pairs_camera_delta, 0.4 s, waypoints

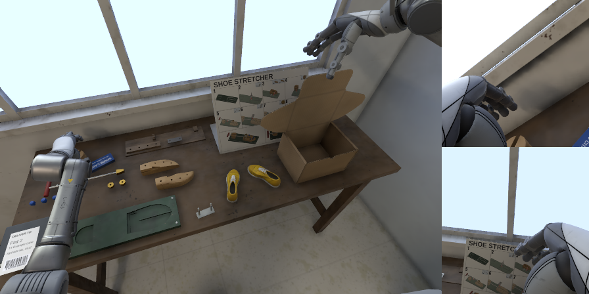R 249 -221 553, -50 61 61, -11 -75 65, 104, tips 9 -10 133, 25 112 135, 6 113 135, -11 113 131. L -551 21 857, -16 31 94, 33 91 -24, 98, tips 9 6 133, 25 -108 135, 7 -108 135, -11 -109 131. Base. Head -7 49. Camera 727, 0 -66 -75

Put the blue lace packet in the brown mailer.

R: position x=+1 y=+0 z=+1 thumb thumb_x=+0 thumb_y=+0 thumb_z=+0 index index_x=+0 index_y=+0 index_z=+0 middle middle_x=+0 middle_y=+0 middle_z=+0 ring ring_x=+0 ring_y=+0 ring_z=+0 | L: position x=+42 y=-4 z=-2 rotation rx=-12.3 ry=-2.5 rz=-9.6 grip=-29 thumb thumb_x=+3 thumb_y=-13 thumb_z=+0 index index_x=+0 index_y=+16 index_z=+0 middle middle_x=+0 middle_y=+18 middle_z=+0 ring ring_x=+0 ring_y=+17 ring_z=+0 | base forward=+0 left=+0 turn_left=+0.0
